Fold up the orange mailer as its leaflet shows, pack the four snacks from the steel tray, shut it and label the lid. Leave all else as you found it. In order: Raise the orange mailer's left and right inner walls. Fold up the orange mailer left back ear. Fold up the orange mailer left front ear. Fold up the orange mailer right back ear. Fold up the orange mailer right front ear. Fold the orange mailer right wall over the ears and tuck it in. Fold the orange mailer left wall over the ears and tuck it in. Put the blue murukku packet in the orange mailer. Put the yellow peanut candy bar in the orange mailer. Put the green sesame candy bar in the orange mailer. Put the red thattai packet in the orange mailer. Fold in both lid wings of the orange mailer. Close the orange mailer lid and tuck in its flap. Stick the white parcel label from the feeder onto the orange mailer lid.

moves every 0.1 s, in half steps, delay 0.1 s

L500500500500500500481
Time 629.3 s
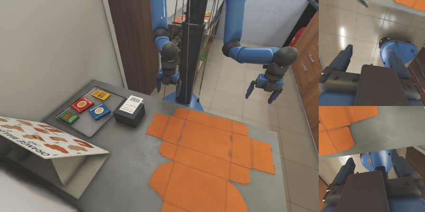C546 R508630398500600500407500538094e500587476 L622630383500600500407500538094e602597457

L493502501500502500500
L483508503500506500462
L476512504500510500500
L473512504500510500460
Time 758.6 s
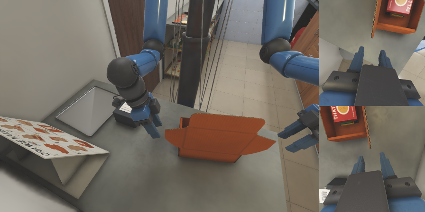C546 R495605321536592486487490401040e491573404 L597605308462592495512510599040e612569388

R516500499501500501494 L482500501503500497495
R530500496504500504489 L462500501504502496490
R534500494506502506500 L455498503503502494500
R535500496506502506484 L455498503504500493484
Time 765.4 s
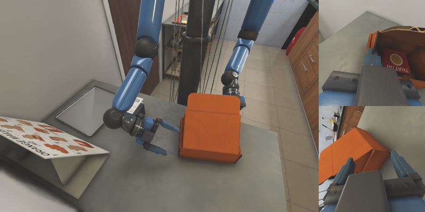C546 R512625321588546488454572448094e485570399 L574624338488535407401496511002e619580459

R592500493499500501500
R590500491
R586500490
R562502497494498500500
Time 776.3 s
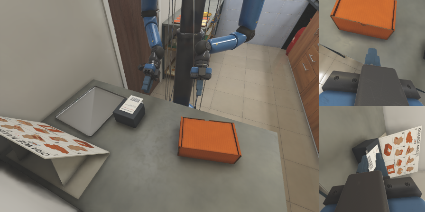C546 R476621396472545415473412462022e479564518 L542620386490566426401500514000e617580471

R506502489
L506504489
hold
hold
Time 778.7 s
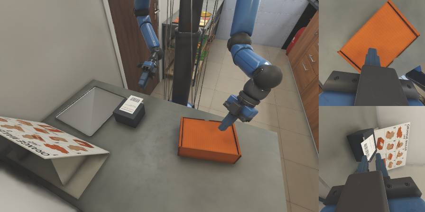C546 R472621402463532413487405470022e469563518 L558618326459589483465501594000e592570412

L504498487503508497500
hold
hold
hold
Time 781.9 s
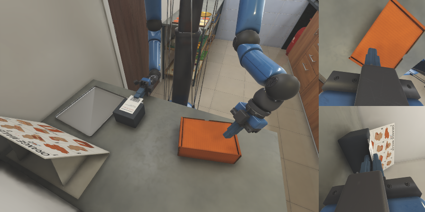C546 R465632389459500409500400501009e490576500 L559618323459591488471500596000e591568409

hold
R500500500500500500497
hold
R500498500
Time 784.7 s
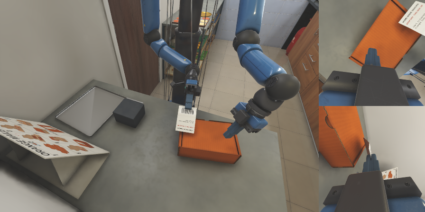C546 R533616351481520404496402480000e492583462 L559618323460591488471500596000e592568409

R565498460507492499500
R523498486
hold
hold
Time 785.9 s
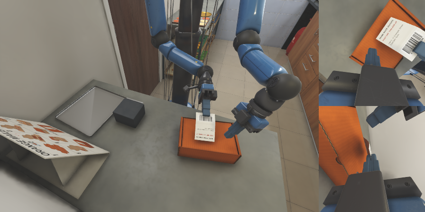C546 R544615345486524404497403476000e498582456 L560618323459591488471500596000e592568409

R500504500 L492500500
R500514500 L473504501
R500522500 L456504501
R500526500 L449504500
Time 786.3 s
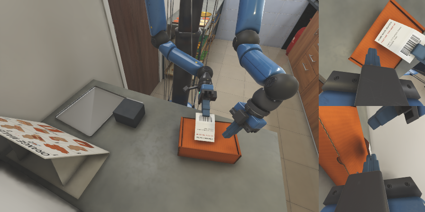C546 R544617345485524404497403476000e498582456 L556619323459591488472500596000e590567409

R500526500 L448506501
R501526501 L449508503
R501526501 L452510503
R500526500 L456518504
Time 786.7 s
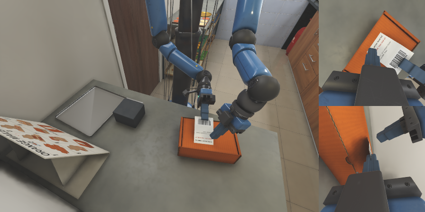C546 R544623345485524404497403477000e500582454 L544620323460591488472500596000e585566408

R500522500 L465526504
L482530501
L496530501
L500526503
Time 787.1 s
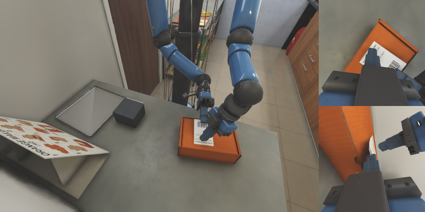C546 R544627344486524404497403476000e501582453 L538626323460591488471500596000e583565407

L501520501
R499500501 L500516500
L500516500
hold
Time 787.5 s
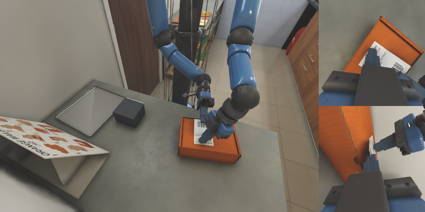C546 R544627344486524404497403476000e501582453 L538629324459590488472500596000e583565407

R499500501500502500513
hold
hold
hold
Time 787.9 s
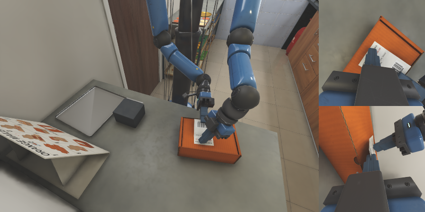C546 R544627344485524404496403477011e501582453 L538629324459590488472500596000e583565407

hold
hold
R501502499
R503500506
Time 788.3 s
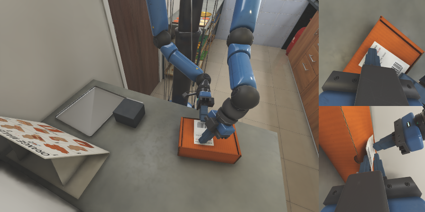C546 R544627345485524404496403477013e501582453 L538629323459590488472500596000e583565407

R503500517 L501516501500500500500
R506500531
R501494544500500500515 L500510503
R492482548 L500496506
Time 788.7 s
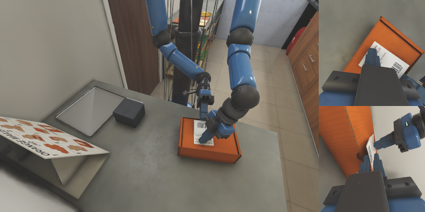C546 R545626351485524404496403477013e498583457 L538629323459590487472501596000e583565407

R479474544500500500537 L503484520
R468470535 L507482547
R462468530500500500540 L509494559
R460468528500500500540 L506512540
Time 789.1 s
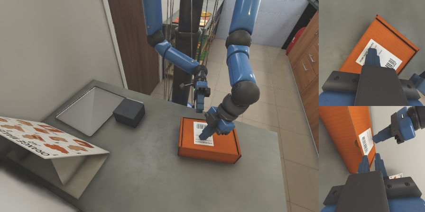C546 R540621359485524404496403476033e488583466 L539627330459591488471500596000e585571416

R460470526500500500540 L504520513
R462472521500500500539 L500522500
R467476516 L500516497
R482488507 L500516497
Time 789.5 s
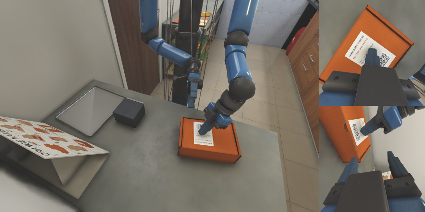C546 R531614365485524404496403476091e480582473 L540629334459590487471500596000e585572417

hold
hold
L500510500
L500494503
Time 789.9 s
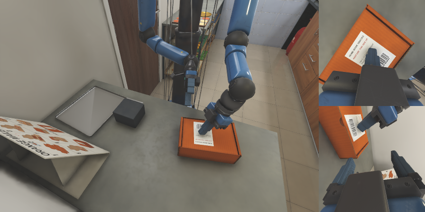C546 R530613366485524404496403476094e479582473 L540629334459590487471500596000e585572418

L501482516
L506480542
L510494558
L507512541
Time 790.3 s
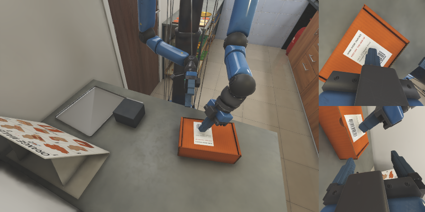C546 R530613365485524404496403476094e479582473 L541627339459591488471500596000e587576425

L501522516
L500524500
L500518497
L500516497
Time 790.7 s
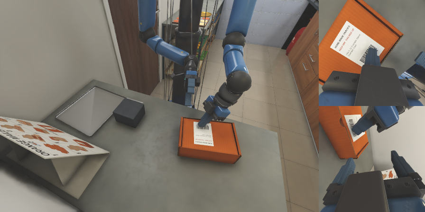C546 R530613366485524404496403476094e479582473 L541630343459590488472500596000e588577427

hold
hold
R500502497500500500500
hold
R499502496 L504500496501500499510
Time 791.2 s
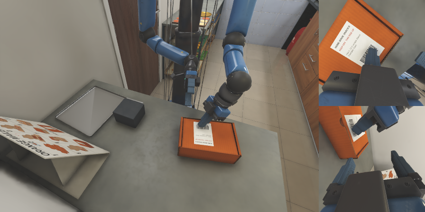C546 R530613366485524404496403476094e479582473 L541630343459590488472500596000e587577427

L516458493
L527426490500500500531
L541436490
L551458489500500500533
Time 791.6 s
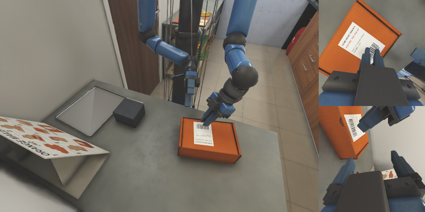C546 R530613365485524404496403476094e479582473 L545620342459591488472500596027e589576426

L554466489
L555468487500500500528
L554470486
L552470484500500500528
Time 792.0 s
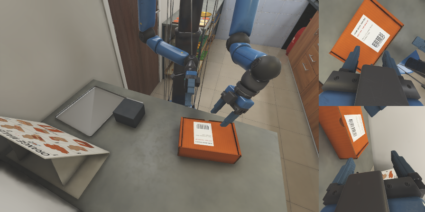C546 R530613366485524404496403476094e479582473 L558612339459591488471500596073e592576423

L554470486
L547476490
L524486496
hold
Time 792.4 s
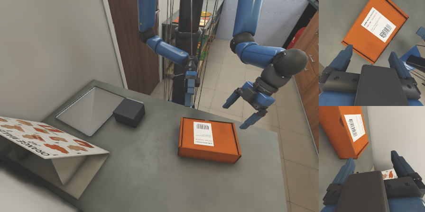C546 R530613366485524404496403476094e479582473 L568607336459590488471500596094e595575421

hold
R500500500
hold
hold
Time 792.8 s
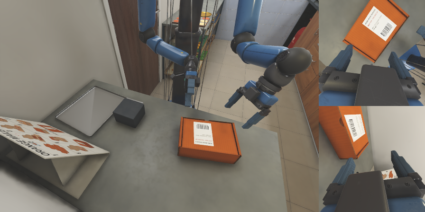C546 R530613366485524404496403476094e479582473 L568607336459591488472500596094e595575421

L500500500
hold
hold
hold
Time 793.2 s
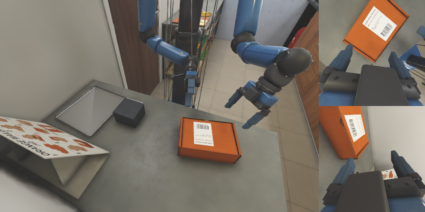C546 R530613366485524404496403476094e479582473 L568607336459591488472500596094e595575421

hold
hold
L500500500
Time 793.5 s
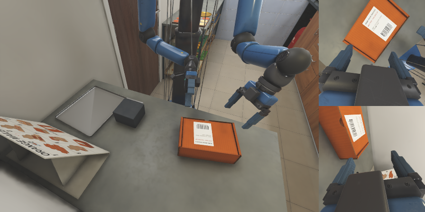C546 R530613366485524404496403476094e479582473 L568607336459591488472500596094e595575421

done
